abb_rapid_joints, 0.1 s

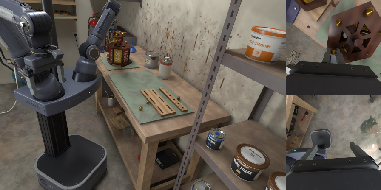R joints 9 -7 4 102 -20 84 -4, 329 -330 1187, 0 0 -100, 0 -100 0, 110. L joints 69 19 -61 77 30 78 -41, -91 648 1101, 1 0 -100, 100 -3 1, 18. Torso joints 577. Base. Camera 897 -729 1546, -35 79 -51, 89 45 10
T_ROB_R: MoveAbsJ [9.2,-6.9,3.5,101.6,-19.6,83.6,-3.7], vmax, fine, tool0;
T_ROB_R: g_MoveTo 110.0;
T_ROB_L: MoveAbsJ [69.4,19.5,-61.3,76.7,30.0,77.8,-40.7], vmax, fine, tool0;
T_ROB_L: g_MoveTo 17.9;
Set_torso [576.9];
Set_base [0.0,0.0,0.0];

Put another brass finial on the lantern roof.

T_ROB_L: MoveAbsJ [69.7,19.8,-61.1,76.8,30.3,77.5,-40.9], vmax, fine, tool0;
T_ROB_L: g_MoveTo 0.2;
